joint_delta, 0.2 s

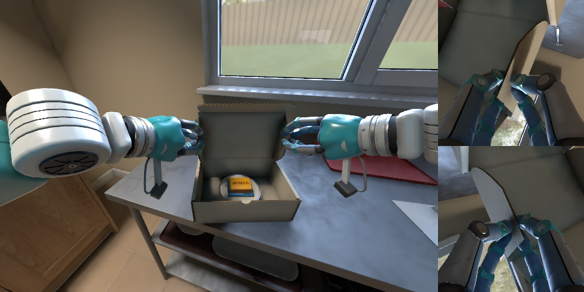R joints 52 66 -82 128 -11 -40 67, 464 -163 185, 74 51 -43, 12 53 84, 7, tips 0 -7 122, 12 0 125, 0 14 124, -8 0 122. L joints 25 31 -48 122 4 -55 16, 462 54 183, 75 -50 -43, -11 55 -83, 6, tips 0 8 122, 10 0 124, 0 -11 125, -9 0 122. Torso joints 506. Base. Head 0 31. Camera 166 0 344, 86 0 -51, 0 -100 0

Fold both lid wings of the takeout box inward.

R403478533498363505524493t500511494i478500487m500483490r516500491 L428463479502360524510494t500491495i482500489m500520487r516500490 E499500
